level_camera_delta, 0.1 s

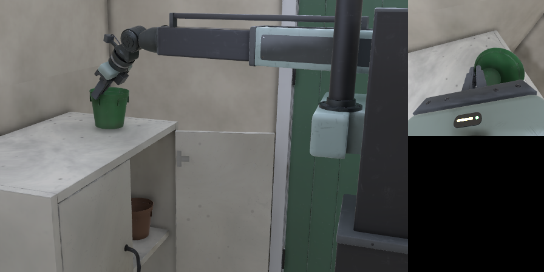R -339 284 1537, -56 71 43, 48 -15 87, 5. Camera 828, 0 26 96, 100 -1 0

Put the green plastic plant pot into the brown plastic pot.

R519480487508501509501
